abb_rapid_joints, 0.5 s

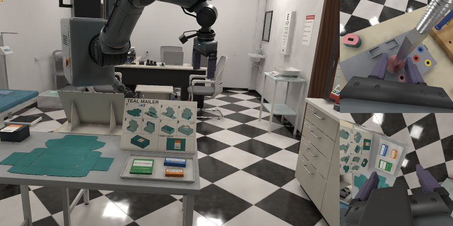R joints 5 126 14 124 -66 42 140, 374 -359 517, 12 19 -97, 2 -98 -19, 94. L joints 33 73 -80 80 1 -22 -77, 494 602 61, 66 25 -71, 37 -93 1, 43. Torso joints 558. Base. Camera -249 -1339 681, 43 86 -28, 90 -43 4
T_ROB_R: MoveAbsJ [4.7,125.6,13.5,123.8,-65.7,42.0,139.9], vmax, fine, tool0;
T_ROB_R: g_MoveTo 94.0;
T_ROB_L: MoveAbsJ [32.7,73.3,-80.3,80.4,1.4,-21.5,-77.1], vmax, fine, tool0;
T_ROB_L: g_MoveTo 42.6;
Set_torso [558.3];
Set_base [0.0,0.0,0.0];

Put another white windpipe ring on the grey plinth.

T_ROB_R: MoveAbsJ [4.7,125.6,13.6,123.8,-65.7,42.0,139.9], vmax, fine, tool0;
T_ROB_L: MoveAbsJ [32.6,72.6,-80.4,79.4,1.7,-21.7,-77.6], vmax, fine, tool0;
T_ROB_L: g_MoveTo 55.6;
